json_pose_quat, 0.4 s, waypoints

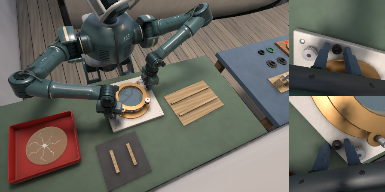R 425 -126 881, -1 0 -100, 42 91 0, 31. L 312 126 880, 0 0 -100, 100 5 0, 31. Base. Camera 787 -193 1652, -45 30 -84, 39 91 11
{"right": {"position": [0.425, -0.126, 0.881], "rotation": [0.004, -0.214, -0.977, -0.001], "gripper": 0.031}, "left": {"position": [0.312, 0.126, 0.880], "rotation": [0.002, 0.690, 0.724, 0.001], "gripper": 0.031}, "base": [0.000, 0.000, 0.000]}

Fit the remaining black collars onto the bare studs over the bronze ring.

{"right": {"position": [0.425, -0.126, 0.882], "rotation": [0.004, -0.215, -0.977, -0.002], "gripper": 0.012}, "left": {"position": [0.312, 0.126, 0.878], "rotation": [0.003, 0.693, 0.721, 0.000], "gripper": 0.012}}
